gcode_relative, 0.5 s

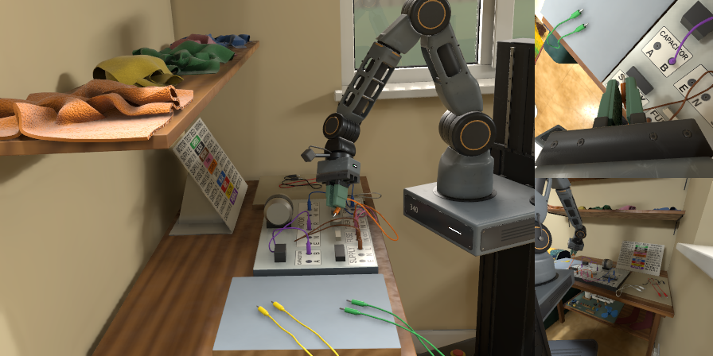R 429 -10 174, 34 45 -83, 49 -83 -25, 10. Base. Camera 1025 1191 676, -32 -90 -31, -93 35 -6

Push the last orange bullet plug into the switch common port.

G91 G1 X-46.9 Y-73.1 Z3.9 A-7.9 B17.0 C-7.4 S0.0
